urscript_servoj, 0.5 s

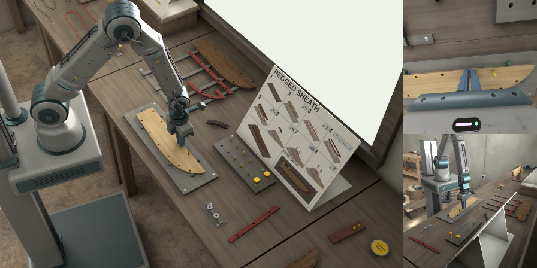R joints 13 38 2 125 -4 17 -20, 455 -78 835, 0 0 -100, 22 -98 0, 5. Torso joints 553. Base. Camera 128 -1191 2190, 23 62 -75, 94 -35 -1
servoj([0.2266, 0.6590, 0.0364, 2.1822, -0.0715, 0.2979, -0.3476])
rq_move(244)
set_torso([0.553])
set_base([0.000, 0.000, 0.0000])

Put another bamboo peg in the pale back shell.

servoj([0.2287, 0.6568, 0.0363, 2.1848, -0.0721, 0.2967, -0.3491])
rq_move(190)
set_base([0.000, 0.000, 0.0004])
